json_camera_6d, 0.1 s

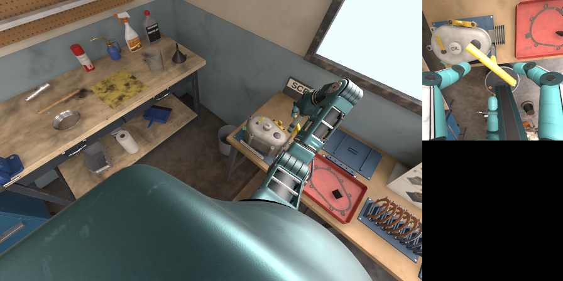R 361 -68 710, 3 52 86, 15 84 -51, 80, tips 0 -50 153, 41 24 153, -42 24 153. Base. Camera 889, 0 -52 -86
{"arm": {"position": [0.361, -0.068, 0.710], "rotation": [0.988, -0.146, 0.057, 0.154, 0.844, -0.513], "gripper": 0.080, "thumb": [0.000, -0.050, 0.153], "index": [0.041, 0.024, 0.153], "middle": [-0.042, 0.024, 0.153]}, "base": [0.000, 0.000, 0.000]}

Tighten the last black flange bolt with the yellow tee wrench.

{"arm": {"position": [0.375, -0.074, 0.713], "rotation": [0.890, -0.418, 0.182, 0.452, 0.756, -0.473], "gripper": 0.065, "thumb": [0.000, -0.045, 0.152], "index": [0.035, 0.020, 0.152], "middle": [-0.037, 0.021, 0.152]}, "base": [0.000, 0.000, 0.000]}
